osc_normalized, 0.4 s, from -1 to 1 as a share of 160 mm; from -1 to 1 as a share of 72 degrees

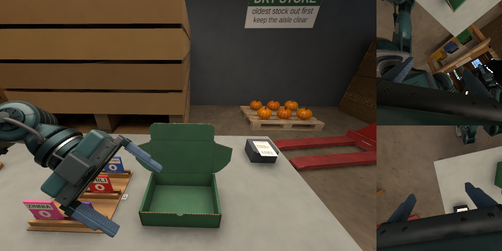R 318 -469 352, 0 0 -100, 0 100 0, 110. L 284 96 280, -20 -80 -57, 56 -57 61, 110. Base. Head 0 29. Camera 120 1 509, 88 1 -48, 1 -100 0

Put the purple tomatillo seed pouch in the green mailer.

[0.000, 0.000, 0.000, 0.000, 0.000, 0.000, -1.00, 0.000, 0.000, 0.000, 0.000, 0.000, 0.000, -1.00, 0.150, 0.179, -0.018, 0.000, 0.000]
